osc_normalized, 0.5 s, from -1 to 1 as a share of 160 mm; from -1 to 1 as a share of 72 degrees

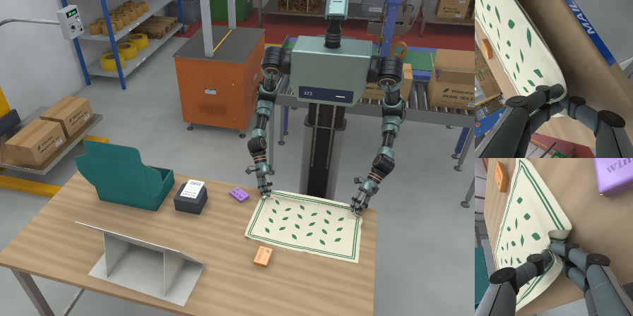R 352 -197 32, 64 37 -67, -43 -55 -72, 0, tips 0 -9 145, 12 4 147, -12 4 146. L 355 198 31, 64 -38 -67, -43 55 -72, 0, tips 0 14 144, 12 4 145, -12 7 144. Base. Camera 1653 99 1297, -74 -25 -62, -29 96 -4

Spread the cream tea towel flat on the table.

[0.000, -0.002, 0.000, 0.000, 0.000, 0.000, 0.23, 0.000, -0.211, 0.029, 0.000, 0.236, 0.028, 0.000, 0.232, 0.026, 0.000, 0.000, 0.000, 0.000, 0.000, 0.000, 0.25, 0.000, 0.156, 0.024, 0.000, -0.246, 0.031, 0.000, -0.245, 0.027, 0.000, 0.000, 0.000]
